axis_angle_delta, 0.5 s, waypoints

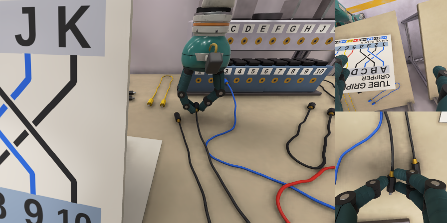R 445 -72 42, 0 0 -100, 5 100 0, 7, tips 0 -12 144, 12 11 146, -12 12 146. L 266 449 370, -1 1 -100, 30 95 1, 126, tips 0 75 145, 12 -74 147, -12 -74 147. Base. Head 0 36. Camera 196 0 201, 81 0 -58, 0 -100 0

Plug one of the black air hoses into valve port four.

right position: 3.3 -10.4 6.5; rotation: 0.36 0.05 0.93 6.4; gripper: 0.0; thumb: 0.0 1.1 -0.4; index: 0.0 -0.9 -0.3; middle: 0.0 -0.9 -0.3
left position: 0.0 0.0 0.0
base: 0.0 0.0 0.0
